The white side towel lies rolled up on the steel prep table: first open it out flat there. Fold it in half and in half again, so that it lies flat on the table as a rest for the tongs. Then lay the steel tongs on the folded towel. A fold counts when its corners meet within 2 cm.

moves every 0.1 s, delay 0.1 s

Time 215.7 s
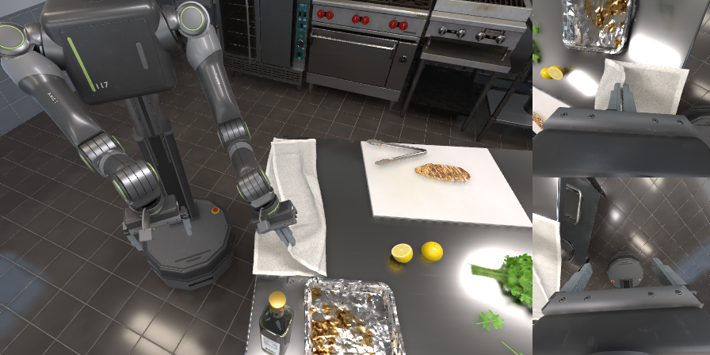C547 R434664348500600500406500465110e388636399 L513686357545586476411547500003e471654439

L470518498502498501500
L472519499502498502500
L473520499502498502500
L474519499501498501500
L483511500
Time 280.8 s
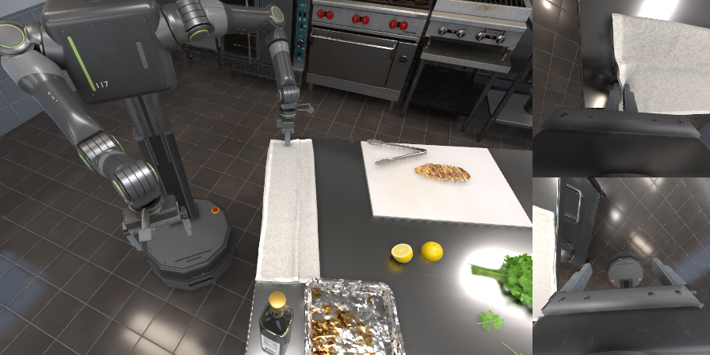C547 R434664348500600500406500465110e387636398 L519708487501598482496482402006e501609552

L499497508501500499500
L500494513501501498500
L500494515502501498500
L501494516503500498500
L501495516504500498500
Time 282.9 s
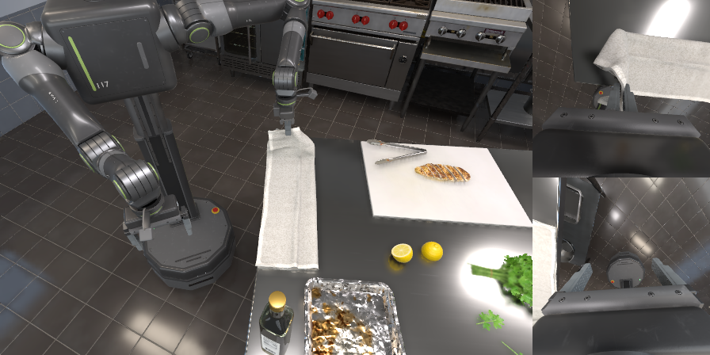C547 R434664348500600500406500465110e387636398 L517674463509600500494501400006e521588529

L495466460494502500500
L495468457490502500500
L495470454486502501500
L495474451484502501500
L495480448483502501500
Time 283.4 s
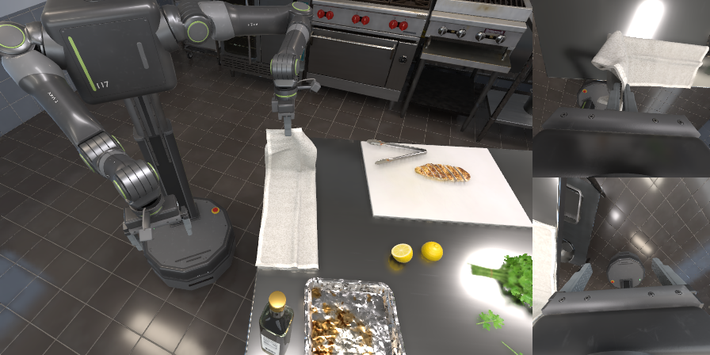C547 R434664348500600500406500465110e387636398 L515656439508598484491485402006e524598520

L495490446484501501500
L495500446487501501500
L494509447489501500500
L494514449491500500500
L494518453495500499500
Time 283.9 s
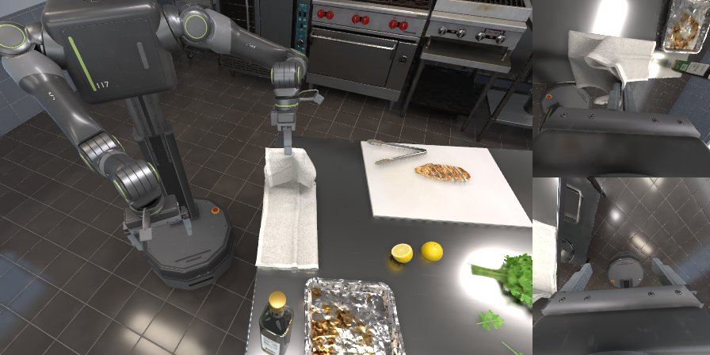C547 R434664348500600500406500465110e387636398 L513653410505591459489460409005e518631499

L495522458
L496525463502500498500
L496527466504499497500
L496529467504499497500
L497529468505499497500
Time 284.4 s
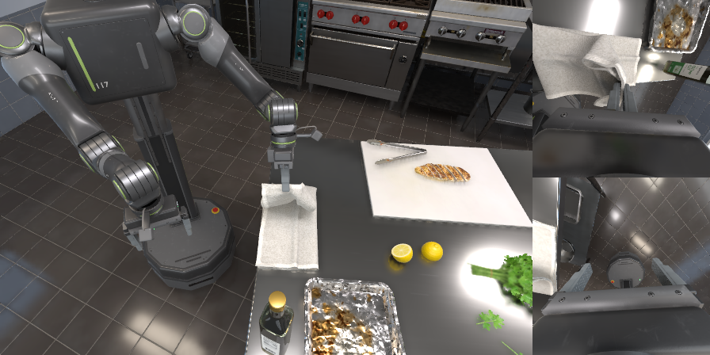C547 R434664348500600500406500465110e387636399 L511665386506591459489460409005e499652471

L498527472505499497500
L498525477505499498500
L498524481506499498500
L498523483506499498500
L498523484507499498500
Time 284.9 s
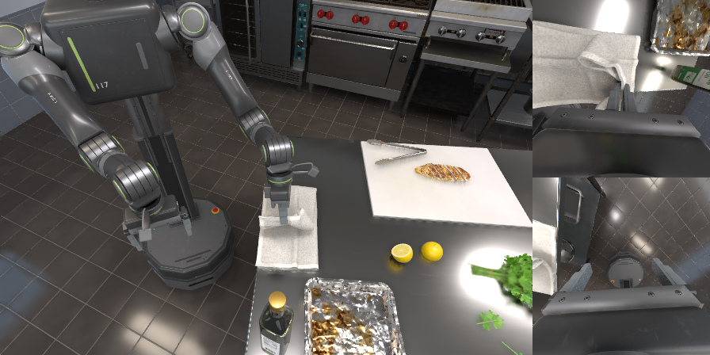C547 R434664348500600500406500465110e388636399 L510681370510595469489470405005e486655453

L498521485506499498500
L498512491
L499503498501500499500
hold
hold
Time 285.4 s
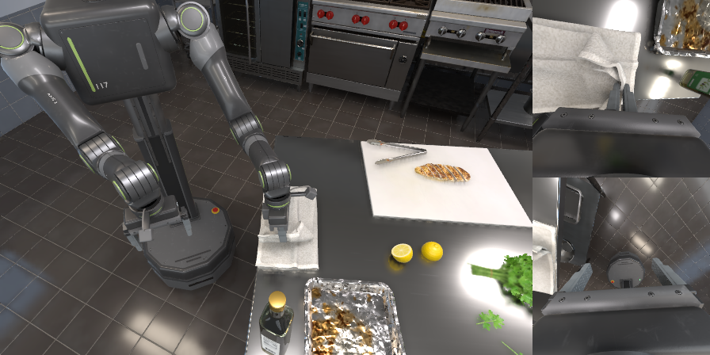C547 R434665348500600500406500465110e388636399 L510690363512596477489478403005e481653445

hold
hold
hold
hold
hold
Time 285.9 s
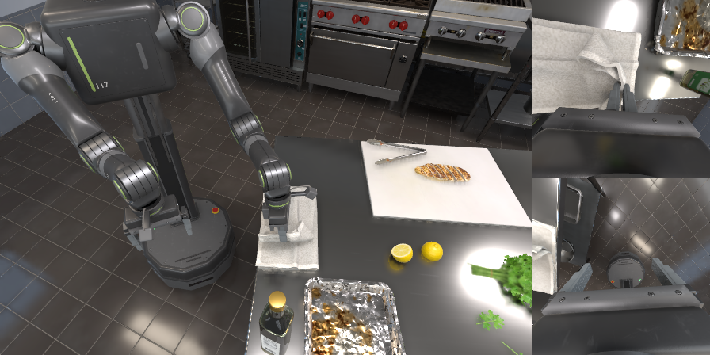C547 R434664348500600500406500465110e388636399 L510690364512596477489478403005e481653445

hold
L498507495504499499500
L498517488508499499500
L498520485509500498500
L498518487508500498500
L498515492506499499500
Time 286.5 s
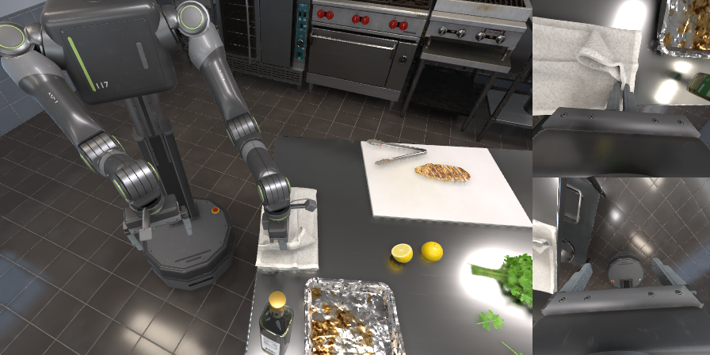C547 R434664348500600500406500465110e388636399 L510696359513598486490487401005e478649437

L499513495505499499500
L498513496505499499500
L498512497505499499500
L498507499
hold
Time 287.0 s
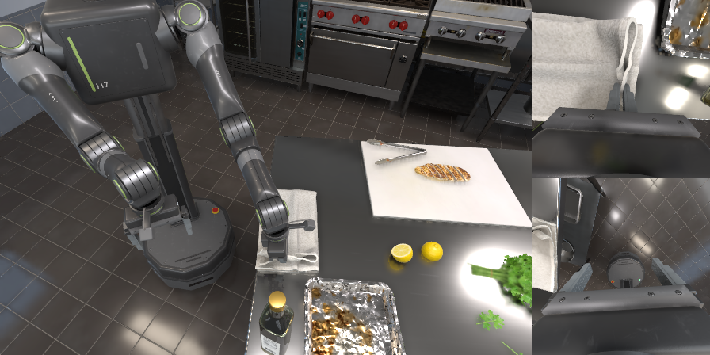C547 R434664349500600500406500465110e388636399 L510705355515599497491498400005e476640426

hold
hold
hold
hold
L498498503
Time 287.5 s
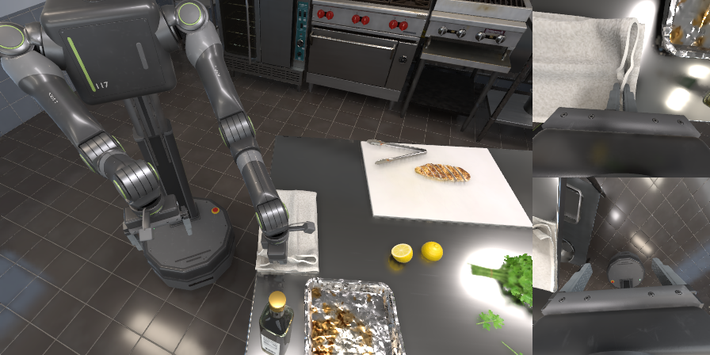C547 R434664349500600500406500465110e388636399 L509705355515599497491498400005e476639425

hold
L498498503
L498498503
hold
hold
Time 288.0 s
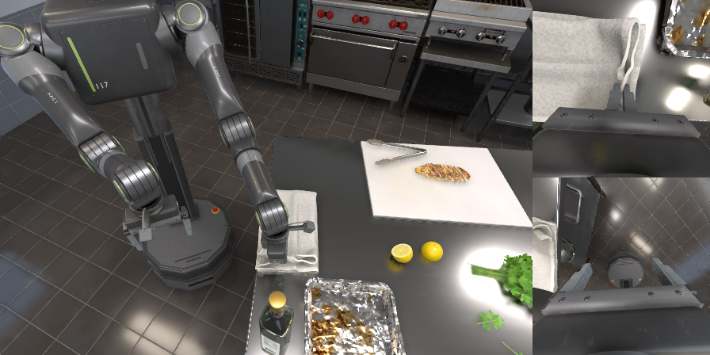C547 R434664348500600500406500465110e388636399 L509705355515599497491498400005e476640426

L498500501
L497501501501501499529
hold
hold
hold
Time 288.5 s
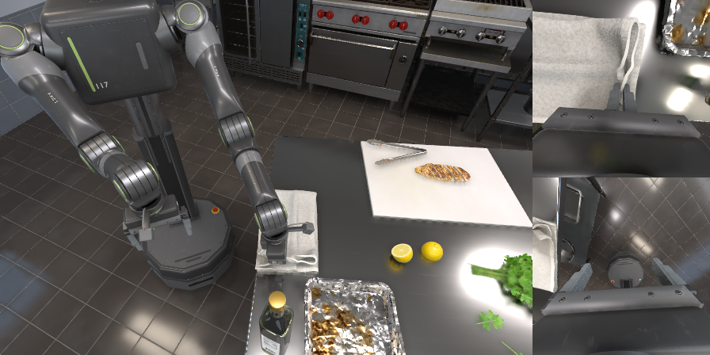C547 R434664348500600500406500465110e388636399 L509706355516599497490499400007e475639425

hold
hold
L498497502
L498488501498500500500
L498477500497500500500
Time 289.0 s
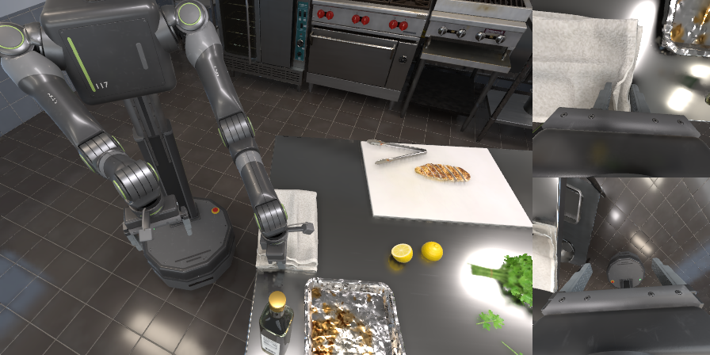C547 R434664348500600500406500465110e388636399 L509705355516599497490499400034e475639425

L499472502496501500500
L500472505496501501500
L501472514496500501500
L502471523496500500500
L502472529496501500500
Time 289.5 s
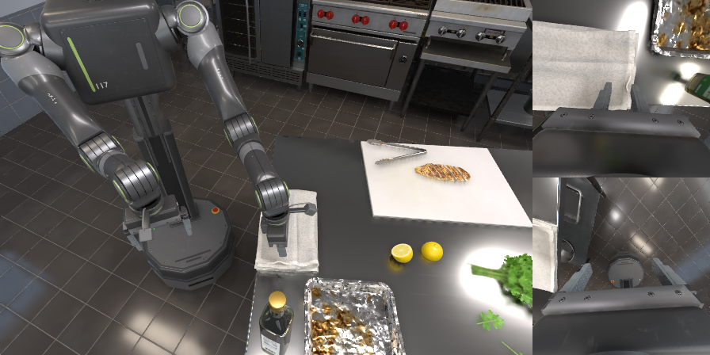C547 R434664348500600500406500465110e388636399 L509690358515598489490491401034e478645432

L503475529497501500500
L501485519
L499495506
L499499500500500500500
L499499500
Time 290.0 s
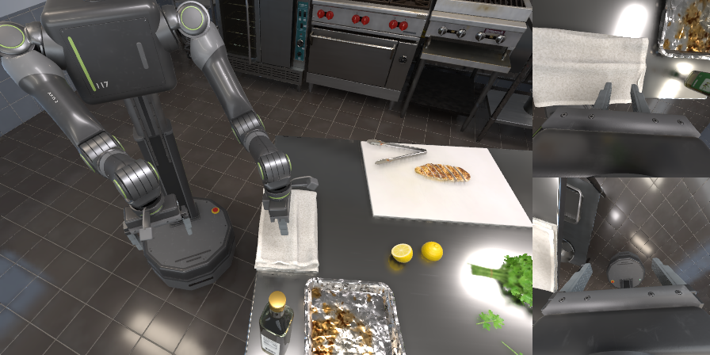C547 R434664349500600500406500465110e388636399 L511682368515598486488487401034e482651443

hold
L499501504500500500540
L501509514502500502540
L503518524505500503540
L503522528506500503540
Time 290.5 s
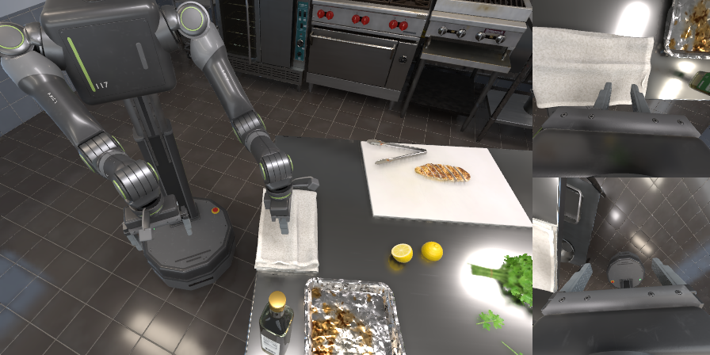C547 R434664348500600500406500465110e388636399 L511685372513598488489489401041e483652445

L503523529506500503540
L503522529506500504540
L503520526506500503534
L501512516
hold
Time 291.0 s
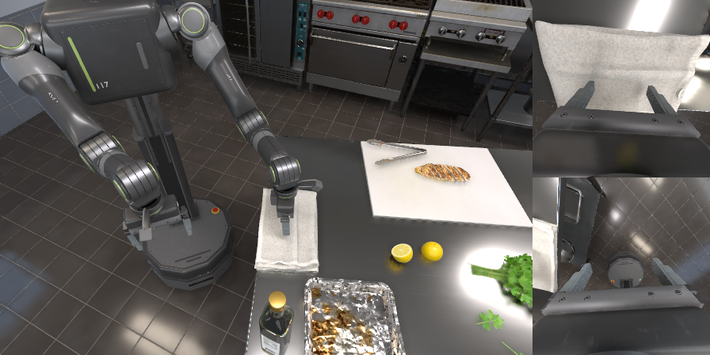C547 R434664348500600500406500465110e388636399 L514698386507600499489500401103e485656454

L499498501500500500500
hold
hold
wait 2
L498499500
hold
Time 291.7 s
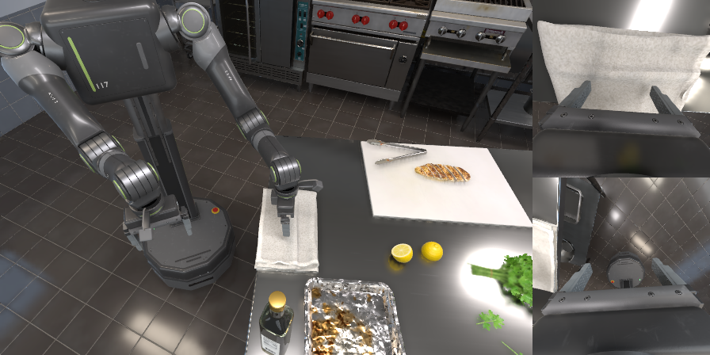C547 R434664348500600500406500465110e387636399 L514698387507600499489500401109e485656455

L499499499
hold
hold
hold
L498508502
L498517502
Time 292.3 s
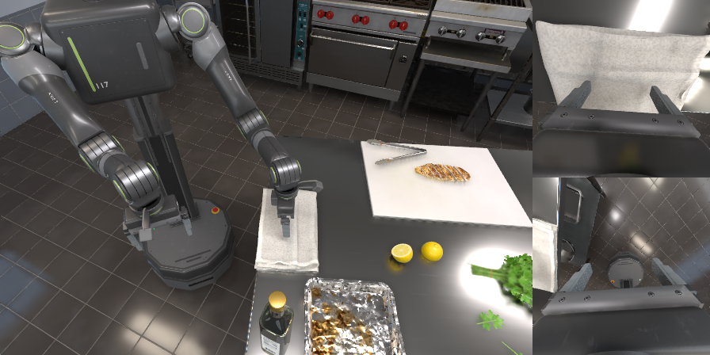C547 R434664348500600500406500465110e388636399 L514698386507600499489500401109e485656455

L498517502
L498512501
L498509501
L497506501
L491504501
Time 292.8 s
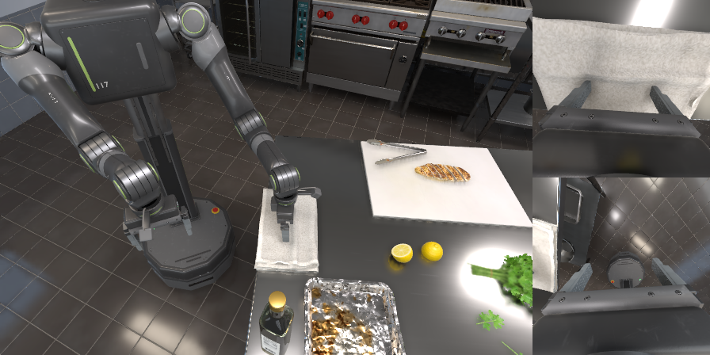C547 R434664348500600500406500465110e388636399 L514706386507600499489500401108e483657455

L484502499500501500500
L481501496501502500500
L482501490500502500500
L486501480500502500500
L490501472
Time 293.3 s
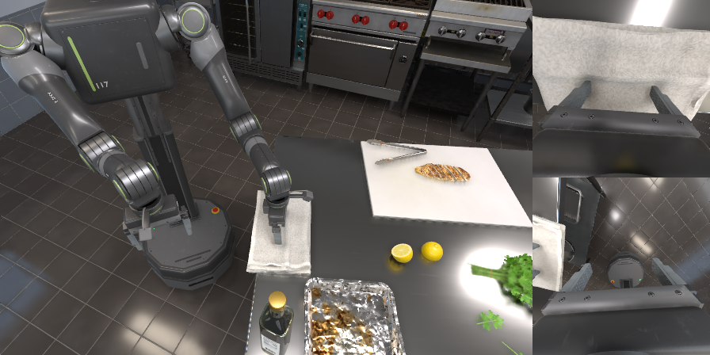C547 R434664349500600500406500465110e388636399 L507707384507600499487500401108e479659453

L493501468
L494501467
L494501468
L494501470
L495500482
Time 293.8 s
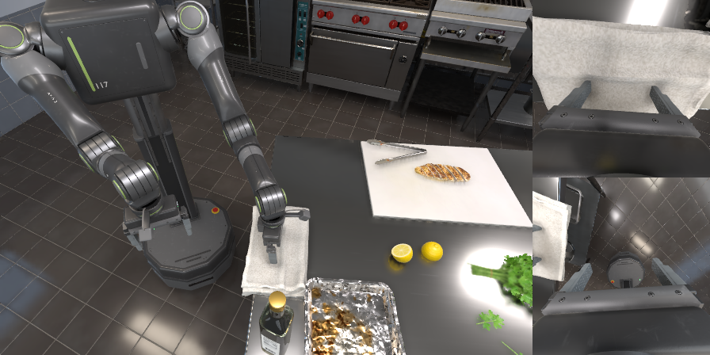C547 R434664348500600500406500465110e388636399 L504707367507600499486501401108e476650437

hold
L499501501
hold
hold
hold
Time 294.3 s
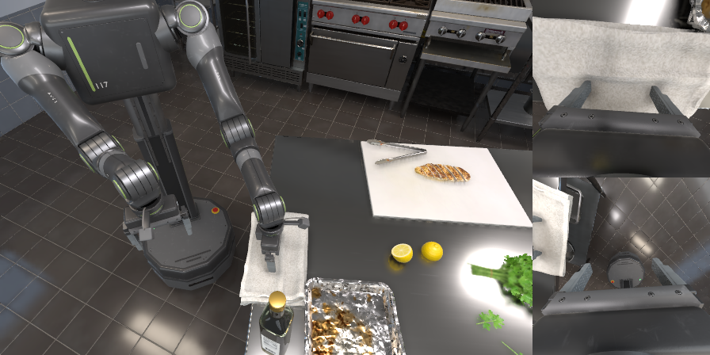C547 R434664349500600500406500465110e388636399 L503707362507600499486500401108e475647432

L501485501
L505469500499499500490
L514463496494498497490
L522463493490496493460
L528464492488495491460
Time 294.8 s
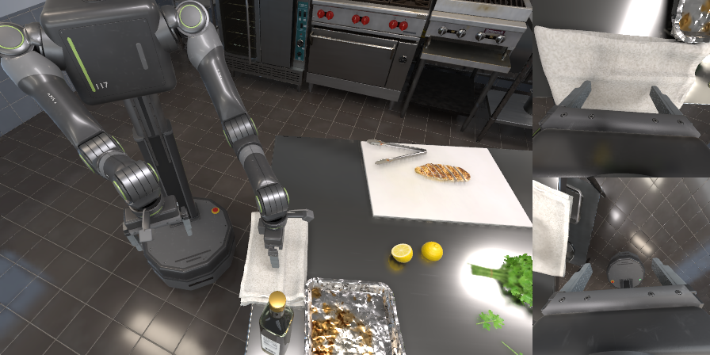C547 R434665348500600500406500465110e388636399 L507697361509600495487497401102e478646434

L531465490487495491460
L531468489487495491460
L531470487487495491460
L530474487488495489460
L529476487488495488473
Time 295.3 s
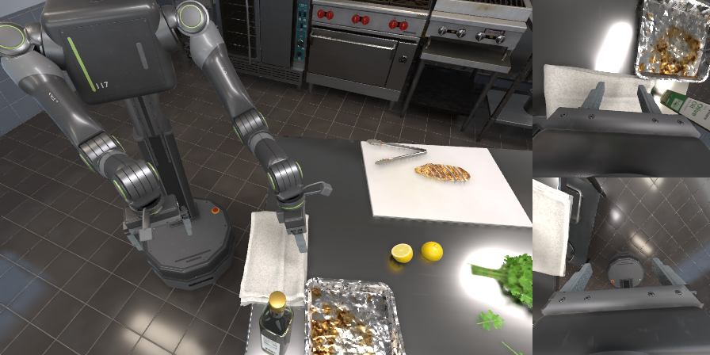C547 R434664348500600500406500465110e388636399 L524679355527593474494475403053e485644437

L527479486489495488500
L526481485490495487500
L526483485490495487500
L524484486490496488500
L514490492493498492500
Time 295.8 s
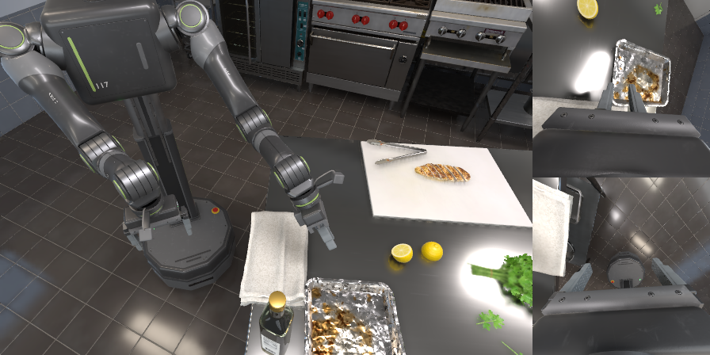C547 R434664348500600500406500465110e388636399 L540668346550577460495457410026e488642436

L503496499
hold
hold
hold
hold
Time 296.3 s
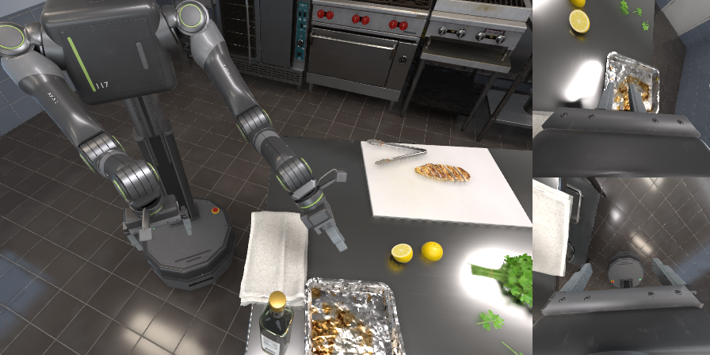C547 R434664348500600500406500465110e388636399 L544666344555571457494452413026e488641436

hold
L498499501
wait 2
R498501501 L498501501
R498507501e500504497 L498506501e499503496
R498514501e500512496 L499513501e500511496
R499520501e500517497 L499520501e500517496
R499525501e500519498 L499524501e499518496
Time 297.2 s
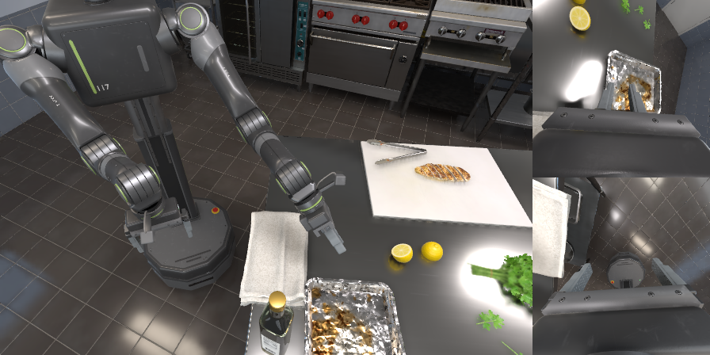C547 R434668349500600500406500465110e387640399 L544670344555571457494452413026e487645436

R499523501e499518498 L498522501e499517496
R498518501e500517497 L498518502e499516496
R498516501e500516496 L498516502e500516496
R498518501e500517496 L498518501e500516496
R498519501e500517497 L498518501e500516495
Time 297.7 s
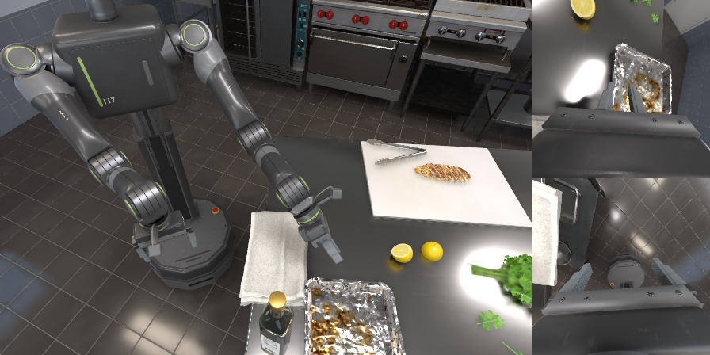C547 R434680348500600500406500465110e387651399 L544682344555571457494452413026e487656436

R498518501e500517497 L499516501e500515495
R498518501e500516497 L499517501e500516496
R498515501e500515496 L498514501e500515495
R499509501e501511495 L498508501e501512495
R499502501
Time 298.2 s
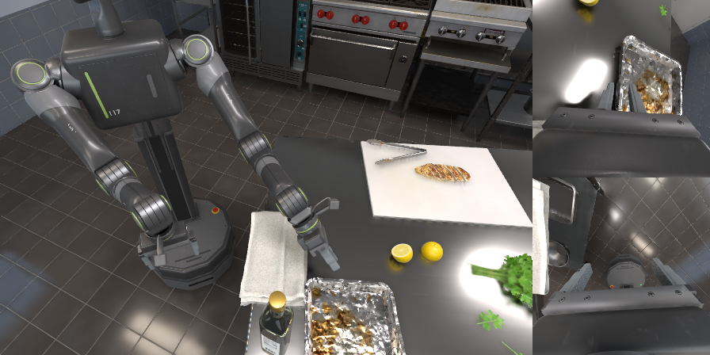C547 R434691348500600500406500465110e387662399 L544692344555571457494452413026e487667436

hold
hold
hold
hold
L505508496
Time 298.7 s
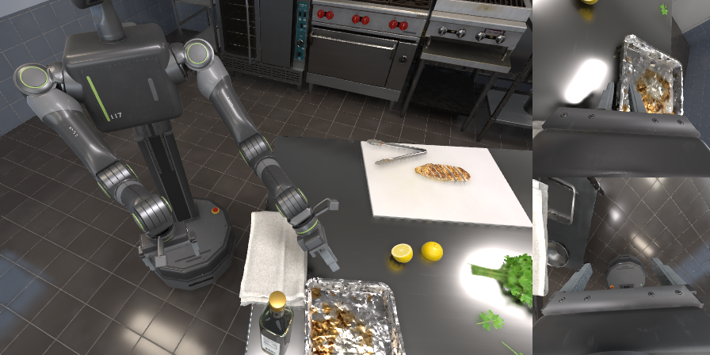C547 R434691348500600500406500465110e388663399 L544693344555571456494452413026e488668436

L511517490501499500500
L514519488
L512517488
L509513492
L506508496
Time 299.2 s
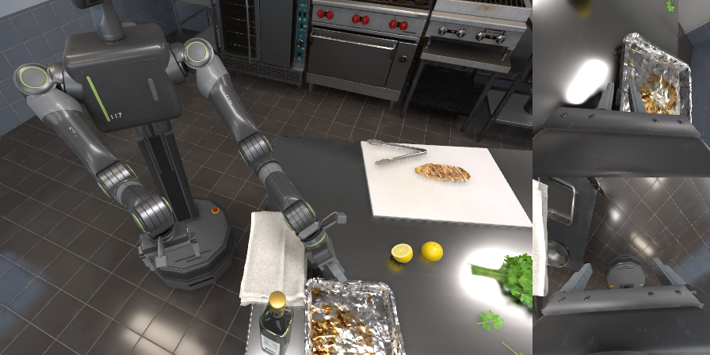C547 R434691348500600500406500465110e388663399 L550701339556572458495453412026e488661429

L505506497
L504505498
L501502500
L498499502
hold
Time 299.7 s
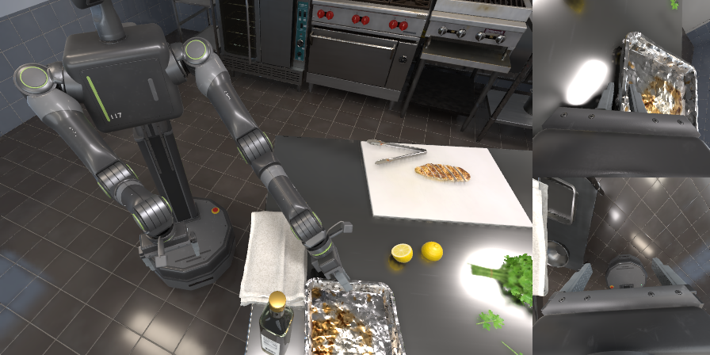C547 R434691348500600500406500465110e388663399 L554706336556572458494452412026e488653423

L497498503
hold
hold
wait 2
L497497503500500499497
L497497503500500499496
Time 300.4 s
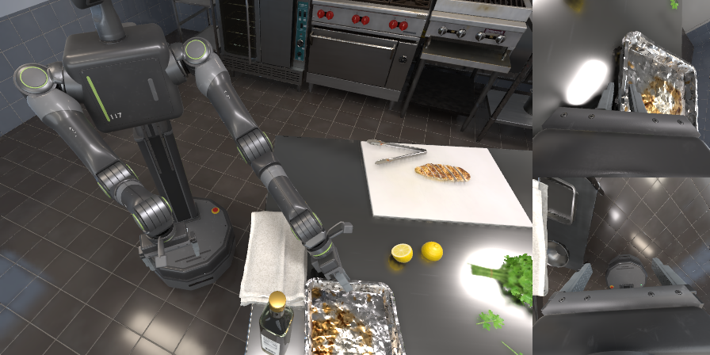C547 R434691348500600500406500465110e388663399 L554706336556572458494452412026e488653423

hold
hold
hold
L498498503500500500497
hold
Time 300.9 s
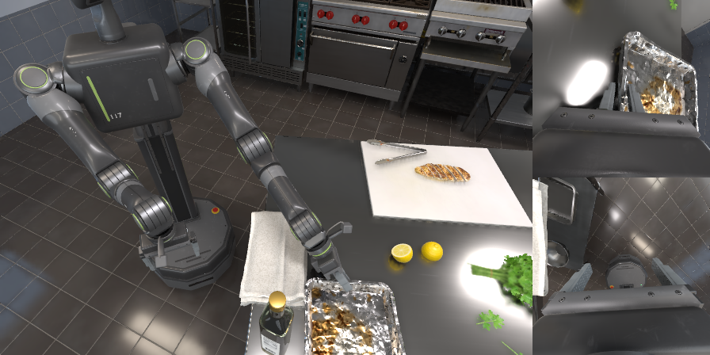C547 R434691348500600500406500465110e388663399 L554706336556571458494453412022e488653423

L497497504500500500497
L497497504
L498498503500500500497
L498498503
L497498504500500500497
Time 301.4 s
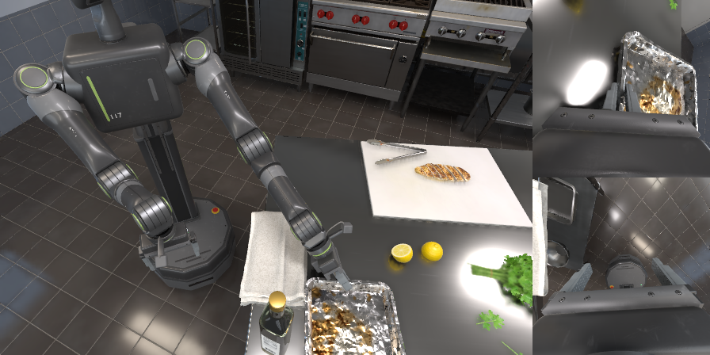C547 R434691348500600500406500465110e388663399 L554706336556571458494453412014e488653423

hold
hold
L498498503500500500496
L498498503500500500508
hold
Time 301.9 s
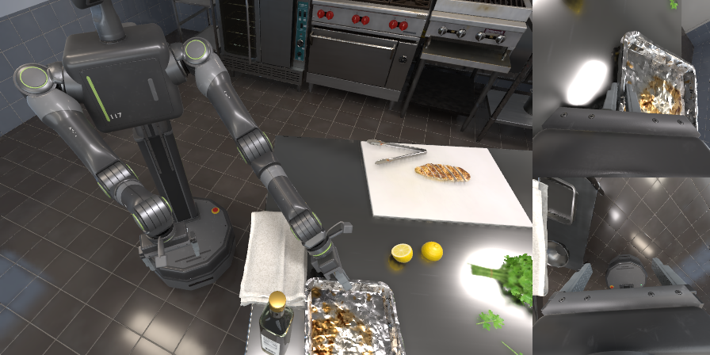C547 R434691348500600500406500465110e388663399 L554706336556571458494453412013e488653423

hold
hold
hold
hold
hold
L500498508499500500500
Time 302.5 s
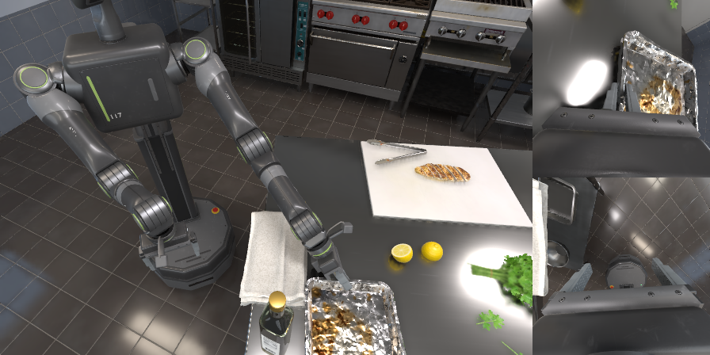C547 R434691348500600500406500465110e388663399 L554706336556571458494453412013e488653423

L502498514
L504498521499500500500
L504498525
L502498528
L501498529
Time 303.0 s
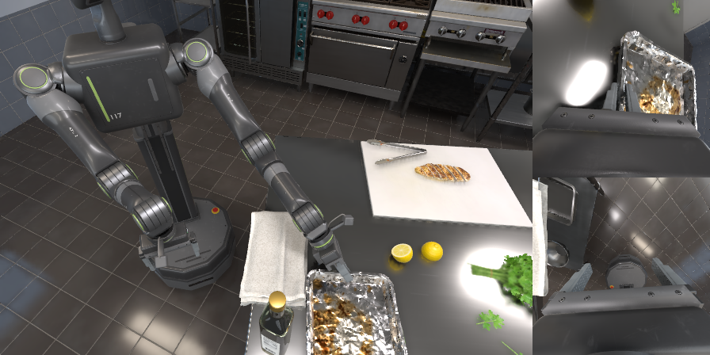C547 R434691348500600500406500465110e388663399 L556706343555571457493452413014e491662432

L501498531500501500500
L502499533
L503499536
L503499537
L503499537
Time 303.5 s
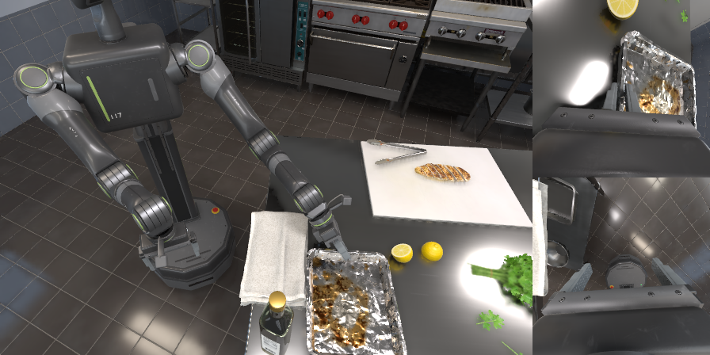C547 R434691348500600500406500465110e387663399 L557706360555571456493452413013e495674451

L503499538
L503499538500501500500
L503499536
L502499531
L501498526
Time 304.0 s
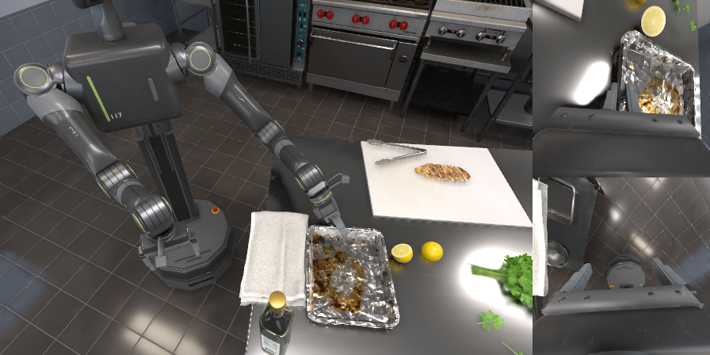C547 R434691348500600500406500465110e387663399 L560706380555571456492452413013e500678472

L501498523
L501498521
L500499513
hold
L499499501
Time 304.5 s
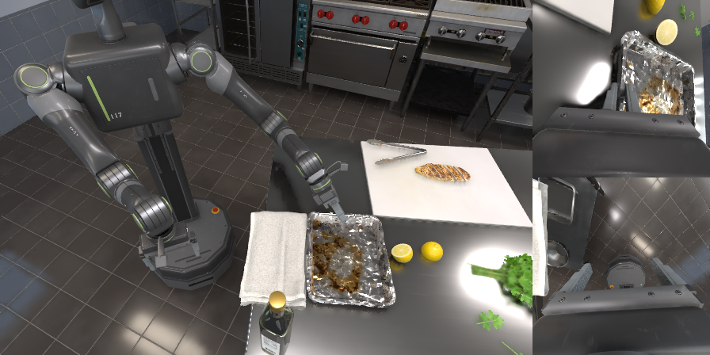C547 R434691348500600500406500465110e387663399 L561706392554571456492452413013e503677484

hold
hold
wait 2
L500499500
hold
hold
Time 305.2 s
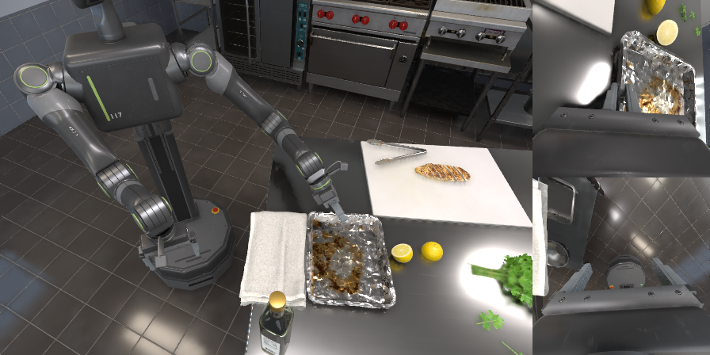C547 R434691348500600500406500465110e387663399 L561706392554571456492452413014e503677484

hold
L498499509499500499500
L497499519
L499499530
L501499536500499500500
